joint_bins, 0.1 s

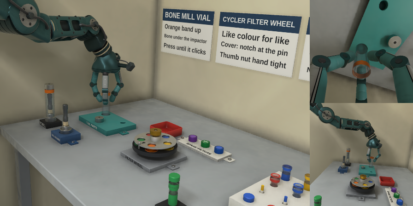R joints 0 45 44 -22 -55 -144, 669 -31 922, 0 0 -100, -88 47 0, 25, tips 0 -21 152, 18 10 153, -18 10 153. Torso joints 775. Camera -219 -657 1230, 86 43 -28, 46 -89 5

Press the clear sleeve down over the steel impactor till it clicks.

128 127 136 130 122 125 12 128 140 122 114 120 119 142 121 119 128
